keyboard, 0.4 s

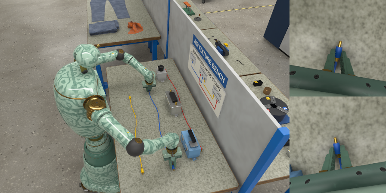R 137 1266 700, 6 96 -28, -98 1 -20, 15. L -6 1266 1424, -6 96 28, 98 0 19, 15. Base. Camera 1281, -2 69 73, 100 3 0

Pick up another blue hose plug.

R> a2 r54 w23 q4 x14 L> d1 r48 w4 e3 x15
